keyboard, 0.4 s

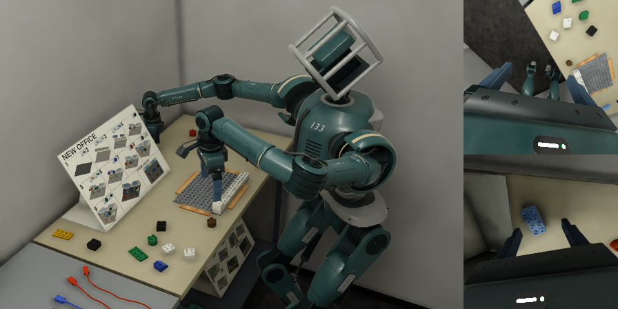R -310 1054 1771, 1 100 1, 12 -1 99, 80. L -52 806 1146, 0 100 0, -32 0 95, 110. Base. Camera 1103, 0 52 85, 100 -1 0

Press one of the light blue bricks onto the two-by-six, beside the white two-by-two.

R> a6 f15 w3
